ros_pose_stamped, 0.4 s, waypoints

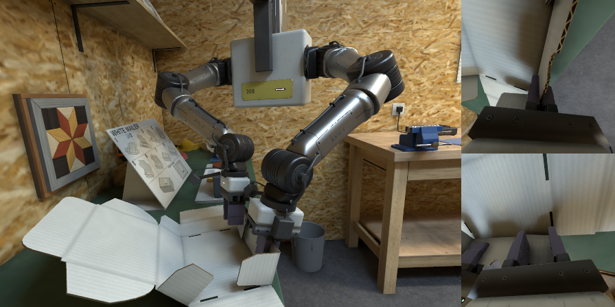R 560 50 47, 22 0 -98, -76 -62 -17, 36. L 657 162 34, 18 -22 -96, -61 74 -28, 2. Base. Camera 1078 301 343, -88 -42 -22, -42 91 -6
right_pose: {position: {x: 0.5601, y: 0.0500, z: 0.0466}, orientation: {x: -0.895, y: 0.431, z: -0.099, w: 0.048}}
right_gripper: {position: 0.0365}
left_pose: {position: {x: 0.6570, y: 0.1616, z: 0.0339}, orientation: {x: -0.332, y: 0.932, z: -0.134, w: 0.047}}
left_gripper: {position: 0.0025}
base: {forward: 0.0000, left: 0.0000, turn_left: 0.000}

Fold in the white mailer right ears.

right_pose: {position: {x: 0.5653, y: 0.0309, z: 0.0791}, orientation: {x: -0.897, y: 0.428, z: -0.100, w: 0.050}}
left_pose: {position: {x: 0.6573, y: 0.1604, z: 0.0340}, orientation: {x: -0.333, y: 0.932, z: -0.133, w: 0.047}}
left_gripper: {position: 0.0002}
base: {forward: 0.0000, left: -0.0001, turn_left: 0.000}
